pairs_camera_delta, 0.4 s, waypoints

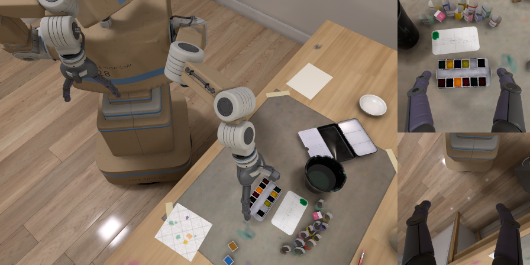R -318 -109 864, -1 52 85, 100 -8 6, 126, tips 0 -74 146, 0 74 147. L 176 174 803, 38 72 57, -64 66 -41, 126, tips 0 75 146, 0 -74 147. Camera 802, 0 -52 -85

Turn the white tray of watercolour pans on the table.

R: position x=+0 y=+0 z=+0 | L: position x=+1 y=+7 z=+12 rotation rx=-0.1 ry=+0.1 rz=-0.1
